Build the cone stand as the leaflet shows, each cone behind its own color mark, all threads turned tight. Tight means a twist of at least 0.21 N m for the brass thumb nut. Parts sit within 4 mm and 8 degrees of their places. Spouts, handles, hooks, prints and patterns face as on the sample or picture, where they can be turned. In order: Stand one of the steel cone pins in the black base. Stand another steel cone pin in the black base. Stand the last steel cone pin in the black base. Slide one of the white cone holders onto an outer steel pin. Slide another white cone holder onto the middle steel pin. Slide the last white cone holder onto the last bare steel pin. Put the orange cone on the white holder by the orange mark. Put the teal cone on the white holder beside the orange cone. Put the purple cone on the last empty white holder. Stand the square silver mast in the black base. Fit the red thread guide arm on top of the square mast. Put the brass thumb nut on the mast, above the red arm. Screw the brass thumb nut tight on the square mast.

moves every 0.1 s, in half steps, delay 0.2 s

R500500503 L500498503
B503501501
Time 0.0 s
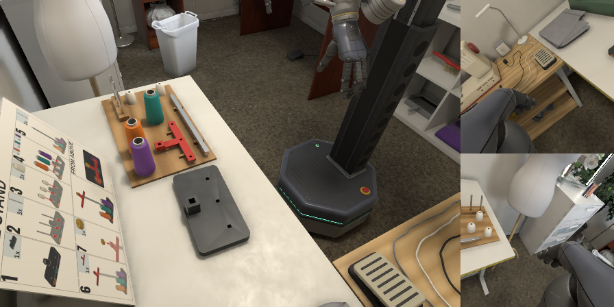C546 R523592506491599487411498545096t515488623i521606624m504606625r487607622l472604602e618580490 L572605422492600504464494593096t515512623i521394624m504394625r487393622l472396602e618533395

B510503504
B520505507
B530508510
R496502496 L496504496 B539510513
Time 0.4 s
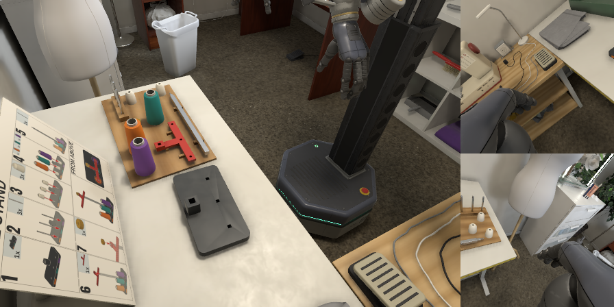C546 R522592504491599487410498544096t515488623i521606624m504606625r487607622l472604602e616580488 L571605421492600503463494593096t515512623i521394624m504394625r487393622l472396602e617533393

B545512515
R500500497 B550513517
B552514518
B553515518
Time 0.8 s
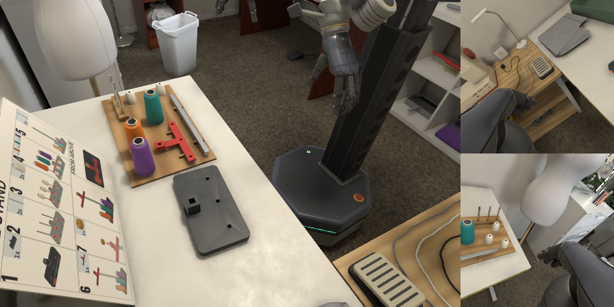C546 R508592485492599487409498540096t515488623i521606624m504606625r487607622l472604602e606580475 L561605404492600503459494591096t515512623i521394624m504394625r487393622l472396602e610533381

B551514518
B547513517
B542511515
B535509512
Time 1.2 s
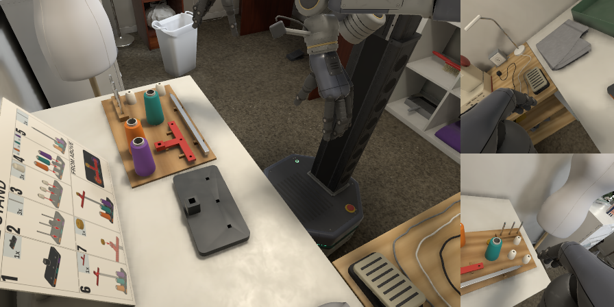C546 R494592460493599486406498535096t515488623i521606624m504606625r487607622l472604602e592580456 L551606382492600503454494589096t515512623i521394624m504394625r487393622l472396602e601533362

B527507509
B517505506
B508502503
hold
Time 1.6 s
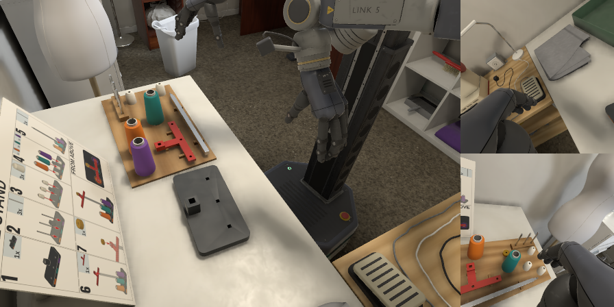C546 R485592445494599486405498532096t515488623i521606624m504606625r487607622l472604602e583580443 L545606369492600503451493587096t515512623i521394624m504394625r487393622l472396602e596533349

hold
hold
hold
hold
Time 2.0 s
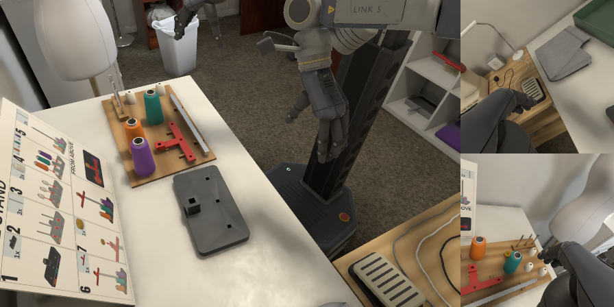C546 R486592444493599486405498532096t515488623i521606624m504606625r487607622l472604602e582580441 L546605369491600502451494587096t515512623i521394624m504394625r487393622l472396602e595532347

L500500500
hold
hold
hold
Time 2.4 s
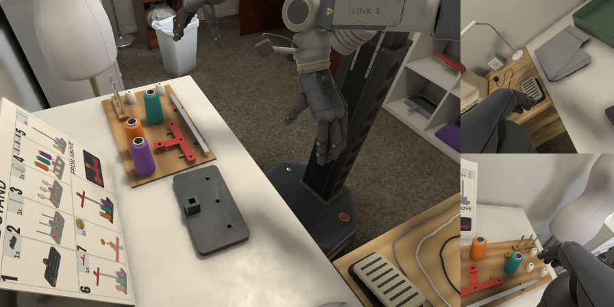C546 R485592444494599486405498532096t515488623i521606624m504606625r487607622l472604602e581580441 L545606368492600503451494587096t515512623i521394624m504394625r487393622l472396602e595533347

R500500503
R499508501e499508499 L500508503e500510500
R500524503e499524499 L500524503e500526500
R500540503e499540499 L500538503e499540501
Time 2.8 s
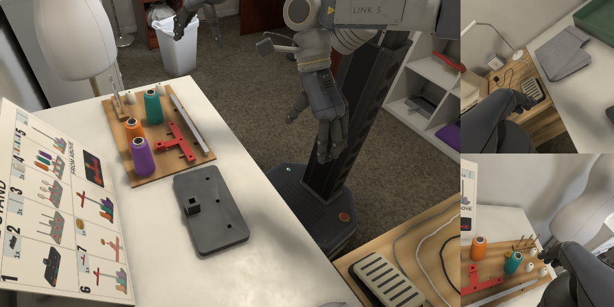C546 R485592444493599486405498532096t515488623i521606624m504606625r487607622l472604602e581580441 L546605368491600502451494587096t515512623i521394624m504394625r487393622l472396602e595533347

R500548503e499548501 L500546503e499546501
R500550503e500548503 L500548503e497548500
R503544503e500544503 L500546503e499546499
R503534503e497536497 L501534501e500538500
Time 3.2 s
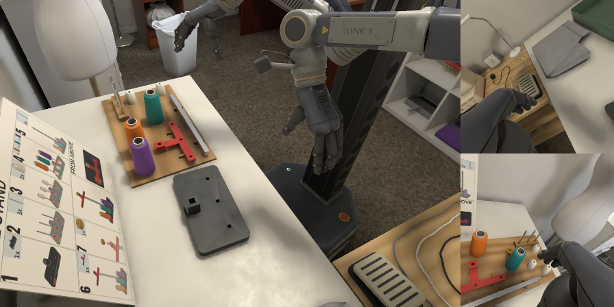C546 R485601444493599486405498532096t515488623i521606624m504606625r487607622l472604602e581588442 L545615368492600503451494587096t515512623i521394624m504394625r487393622l472396602e595540347

R500518503e495522493 L501518501e501524501
Re495508493
hold
hold
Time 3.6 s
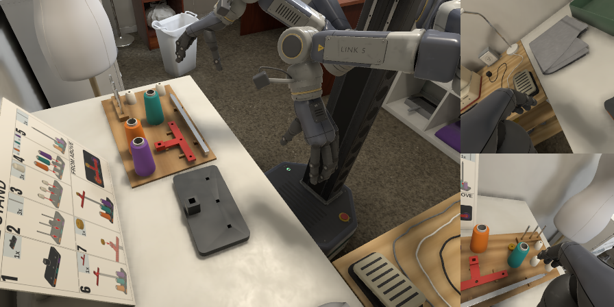C546 R485608444493599486405498532096t515488623i521606624m504606625r487607622l472604602e581596441 L545621368491600503451494587096t515512623i521394624m504394625r487393622l472396602e595548347

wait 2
Rm500498500
Ri498500500m500481499r500489501l500498501
Ri496500500m500456485r500458494l502476507
Ri495500500m502446462r502437467l506446496
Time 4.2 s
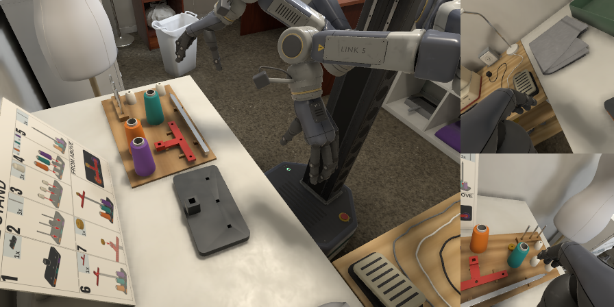C546 R485608444493599486405498532096t515488623i521606624m504604625r487606622l472604602e581596441 L545621368491600503451494587096t515512623i521394624m504394625r487393622l472396602e595548347

Rm502461457r503451448l507440468
Ri498500500m502484470l505463455
Rl501490466
Rm500499494l500500486
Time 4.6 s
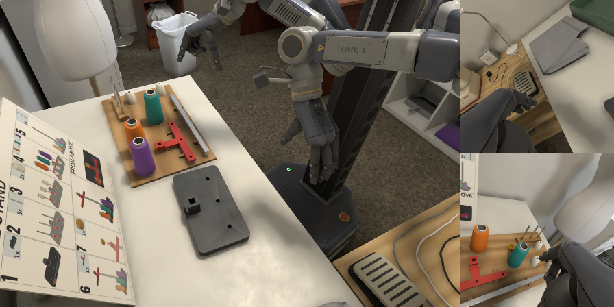C546 R485608444493599486405498532072t515488623i516604624m506545585r490540580l478541585e581596441 L545621368491600503451494587096t515512623i521394624m504394625r487393622l472396602e595548347

Rm500500496r500500498l500502495
Rm500500497r500501496l500501497e486520507
Rr500501496e466550521
Rr500500498e452564530
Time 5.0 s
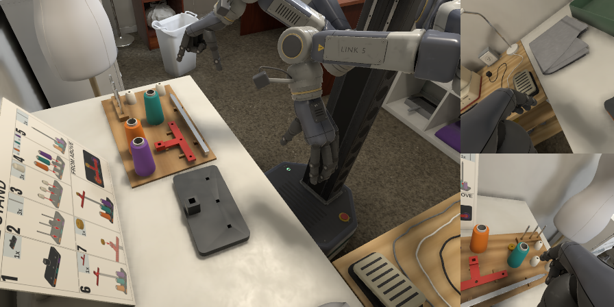C546 R485608444493599486405498532072t515488623i515606624m506544575r490540569l479539561e581596441 L545621368491600503451494587096t515512623i521394624m504394625r487393622l472396602e595548347

Rr500500499e447562533
Re445556535
Re444550536
Re444544536
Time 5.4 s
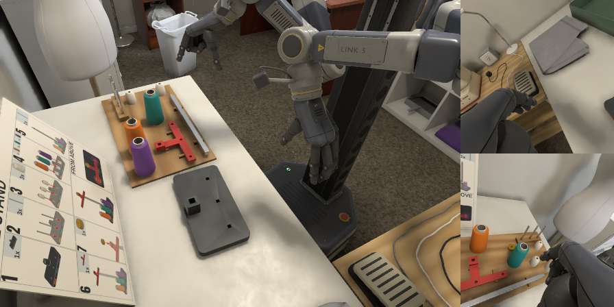C546 R485608444493599486405498532072t515488623i515606624m506544574r490540566l478539560e572608447 L545621368491600503451494587096t515512623i521394624m504394625r487393622l472396602e595548347

Re445536535
Re447530533
Re447526533
Re450522533
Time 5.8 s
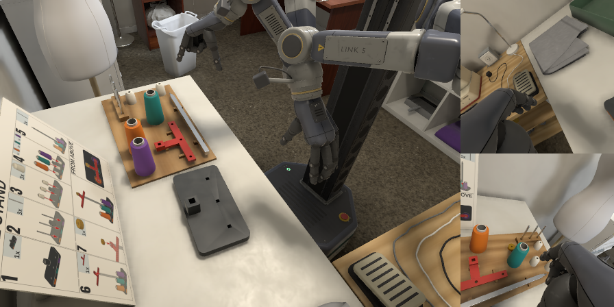C546 R485608444493599486405498532072t515488623i515606624m506544574r490540566l478539560e561618455 L545621368491600503451494587096t515512623i521394624m504394625r487393622l472396602e595548347

Re465514522
hold
R501498501
hold
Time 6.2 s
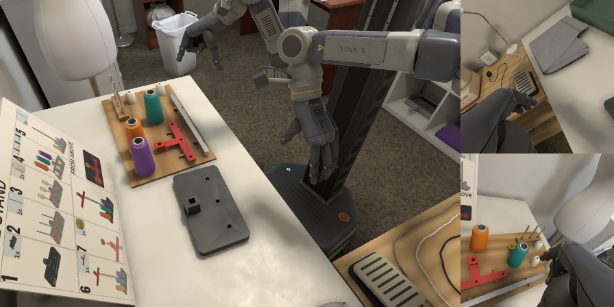C546 R485608444493599486405498532072t515488623i515606624m506544574r490540566l478539560e551623462 L545621368491600503451494587096t515512623i521394624m504394625r487393622l472396602e595548347

hold
R477510514493504505500t500502501i500498501e509502505 L500500494500508506500
R451520529485508508500t500510502i500490502e510510516 L498500485502516513500
R432528541478512513500t500512501i500488501 L498500475504522517500
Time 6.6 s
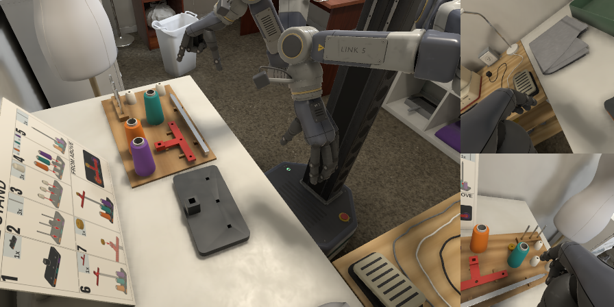C546 R484608444493599485405498532072t515488623i515605624m506544574r490540566l478539560e550623462 L545621368491600503452493587096t515512623i521394624m504394625r487393622l472396602e595548347

R418532548474516514500t500513501i500490500 L497500470504528520500
R411534549473516516500i500494499 L495500469503530521500
R410536551473516516500i500491499 L497500468503530521500
R410538551473516516500t500503498i500489500 L498502469504530520500e579498498
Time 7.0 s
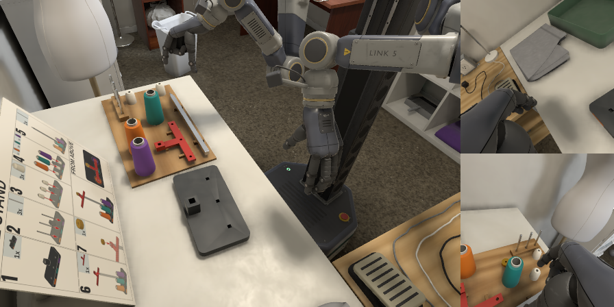C546 R471613451484595473408496540053t515500626i515592626m506544574r490540566l478539560e551626468 L544621363481598507467486593096t515512623i521394624m504394625r487393622l472396602e607548344

R411538549474516517500t500507499i500489500 L497502468504528520500
R411536549474516517500t500510500i500488500 L497500468503528521500
R411536549471516517500t500511500i500488500 L497500468504530522500
R409538548471518517500t500510500i500488500 L497502468504530522500
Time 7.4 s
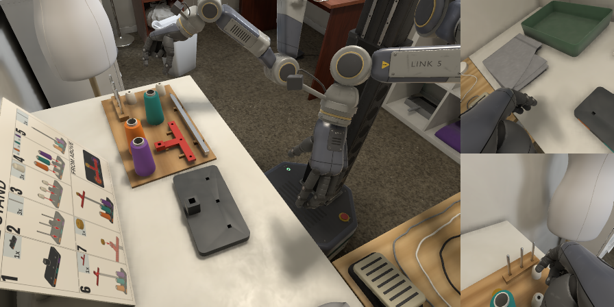C546 R448622462468584456415495552038t515509624i515578626m506544574r490540566l478539560e549629475 L542622355467593517494480598096t515512623i521394624m504394625r487393622l472396602e624548344

R409540548474518517500t500509500i500495500 L495502466503528521500e565516514
R413540544475516516500t500510500i500496500 L494502468503528521500e553512515
R417538536477514514500t500502499i500495499 L494502468504530522500
R433536518482510511500t501513497i502483495m500500498r500500498l501500498 L495502469506530521500
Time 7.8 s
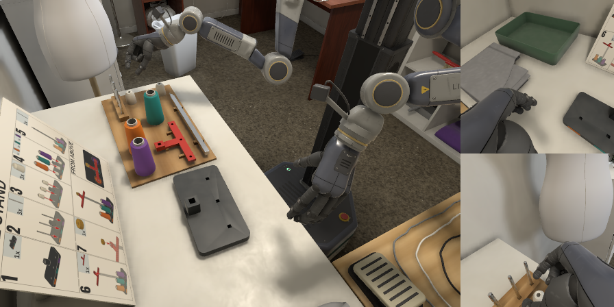C546 R427630471453569445422498563019t515521625i516567626m506544574r490540566l478539560e544629476 L541622348458586528520479596096t515512623i521394624m504394625r487393622l472396602e641552346

R453530499491506508500t500503500i500499500m500499500r499500500l501500500 L494500468504530520500
R476516494t501511498i501493498m500500499r500500499l500500499 L494500468503528521500
R493504499499502501500t499498501i498509502m500500501r500500501l500500501 L494500468503526521500
Rt499498501 L495500466501528520500e519592512
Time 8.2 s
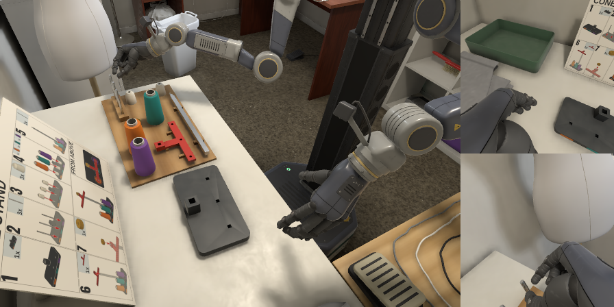C546 R414637474446560441426500568006t516530623i516558624m506543574r490540565l479539559e537626474 L539623341453578541544480588096t515512623i521394624m504394625r487393622l472396602e649554349

L494500468501530520500
L492502469503530521500
L492502469503530521500
L492502469503532521500
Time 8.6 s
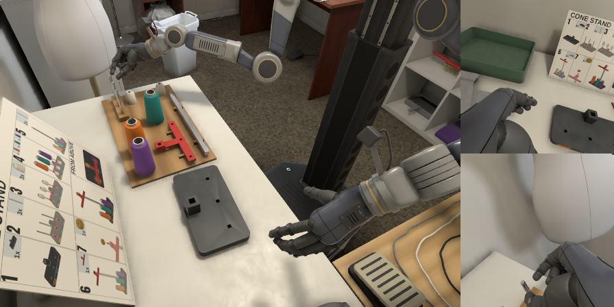C546 R414637474445559441427500568010t515529624i515564625m506544574r490540566l479539560e537626473 L537623334452570553564486576096t515512623i521394624m504394625r487393622l472396602e653570352

L492502469503530521500
L493502475503526518500
L494500479502522515500
L498498487499514510500
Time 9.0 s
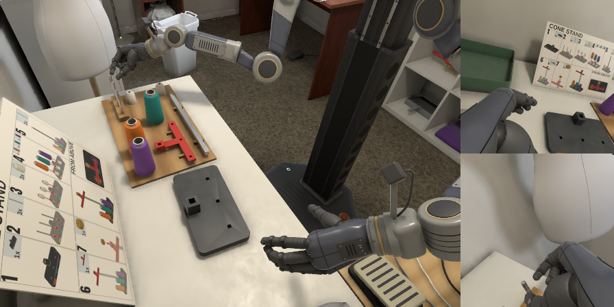C546 R414637474445559441427500568011t515529624i515564625m506544574r490540566l479539560e537626473 L536623327455560566580495559096t515512623i521394624m504394625r487393622l472396602e645588354

L500498497499504504500
hold
hold
hold
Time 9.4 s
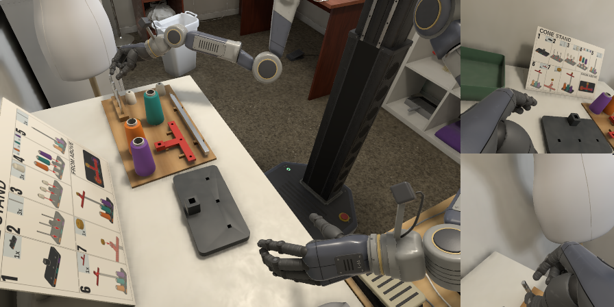C546 R414637474445559441427500568011t515529624i515564625m506544574r490540566l479539560e537626473 L535623325457557570585500552096t515512623i521394624m504394625r487393622l472396602e638591353

hold
hold
R500500503 L502498504
hold
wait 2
